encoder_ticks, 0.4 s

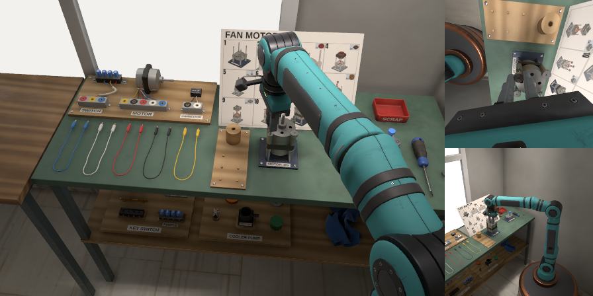R joints -43 -1 99 0 82 92, 486 399 158, 0 0 -100, 75 66 0, 20. Camera -212 151 882, 58 33 -75, 49 -87 -1
1557,2033,3177,2047,2983,3097,20

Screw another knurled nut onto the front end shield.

1557,2034,3184,2046,2972,3089,0
